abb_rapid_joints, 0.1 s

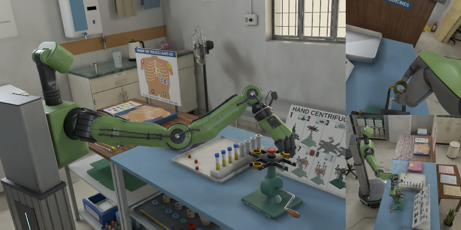R joints 59 68 47 -95 72, 355 -807 236, 21 -15 -97, -56 -83 0, 16, tips 15 25 124, 15 67 125, 7 44 63, -10 43 56. Torso joints 597. Base. Camera -719 -1171 791, 74 58 -33, 58 -81 -10
MoveAbsJ [59.4,67.9,47.1,-95.4,71.5], vmax, fine, tool0;
g_MoveTo 15.9;
Set_thumb [15.1,24.8,124.0];
Set_index [14.7,67.0,125.1];
Set_middle [6.6,44.3,62.9];
Set_ring [-9.9,42.6,56.4];
Set_torso [597.2];
Set_base [0.0,0.0,0.0];

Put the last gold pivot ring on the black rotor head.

MoveAbsJ [57.6,67.6,45.6,-94.5,75.5], vmax, fine, tool0;
g_MoveTo 0.4;
Set_thumb [16.0,35.6,121.3];
Set_index [16.1,56.9,122.7];
Set_middle [6.6,44.4,62.8];
Set_ring [-9.9,42.7,56.3];
